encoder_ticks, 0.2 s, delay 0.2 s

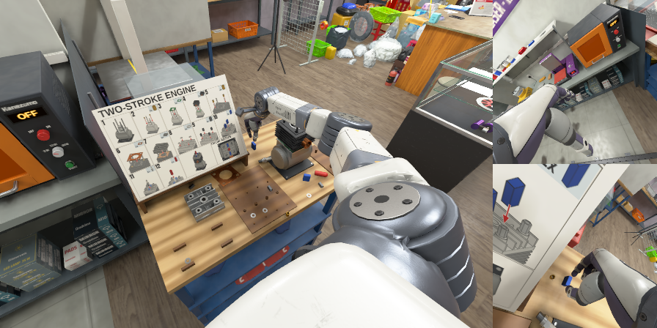R joints 51 55 -52 50 68 -52 6, 612 -580 80, -16 5 -99, 95 -28 -17, 11, tips 15 28 124, 16 65 126, 6 44 74, -10 40 66, -22 39 59. L joints -7 88 55 110 93 -100 19, 394 467 515, 0 0 -100, -100 0 0, 96, tips 15 12 123, 21 -106 124, 4 -106 125, -13 -107 122, -28 -104 102. Torso joints 775. Base. Head -44 47. Camera 107 -55 686, 49 -48 -73, -70 -72 0
2624,2679,1458,2614,2827,1451,2120,11,15,28,124,16,65,126,6,44,74,-10,40,66,-22,39,59,1968,3054,2670,3299,3101,906,2263,96,15,12,123,21,-106,124,4,-106,125,-13,-107,122,-28,-104,102,775,0,0,2048,1546,2582

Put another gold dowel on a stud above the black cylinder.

2558,2703,1450,2706,2765,1550,2236,11,15,28,124,15,65,126,6,43,74,-10,40,66,-22,39,59,1968,3054,2670,3299,3102,906,2263,96,15,12,123,21,-106,124,4,-106,125,-13,-107,122,-28,-104,102,775,0,0,2048,1547,2582
